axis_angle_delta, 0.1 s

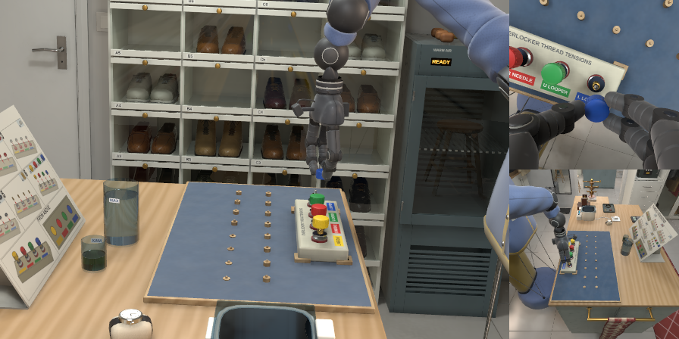R 514 -255 133, -1 0 -100, 34 -94 0, 21, tips 0 -22 176, 15 22 177, -15 22 178. Camera 563 1376 610, 6 -96 -29, -100 -8 4

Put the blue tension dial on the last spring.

position: 0.2 0.1 -0.2; rotation: 0.19 -0.52 -0.83 0.1; gripper: 0.7; thumb: 0.0 1.8 -0.7; index: 0.0 -1.4 -0.5; middle: 0.0 -1.5 -0.5
